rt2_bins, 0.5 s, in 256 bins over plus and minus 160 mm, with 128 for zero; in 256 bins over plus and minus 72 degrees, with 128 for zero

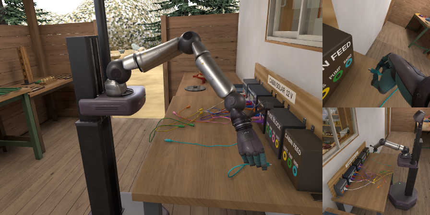R 643 -316 863, 34 0 -94, -1 -100 0, 2, tips 18 34 106, 18 57 108, 7 45 63, -10 43 56, -22 42 51. Base. Camera 429 -1015 1309, -16 93 -32, 99 15 -5

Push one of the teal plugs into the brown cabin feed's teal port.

0 168 127 124 128 126 127 255 128 128 128 128 128 128 128 128 128 128 128 128 128 128 128 128 128 128
